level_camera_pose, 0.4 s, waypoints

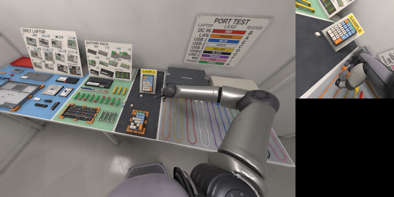R 104 548 432, 0 100 0, -4 0 100, 14, tips 14 21 90, 14 58 91, 5 37 63, -8 34 55. Base. Head -8 52. Camera 620, 0 79 61, 100 0 0
R526637358500600500496500600014t500500500i500500500m500500500r500500500 B500500500 E500500

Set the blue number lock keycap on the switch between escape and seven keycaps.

R526637358500600500497500600015i500501500 B509588458
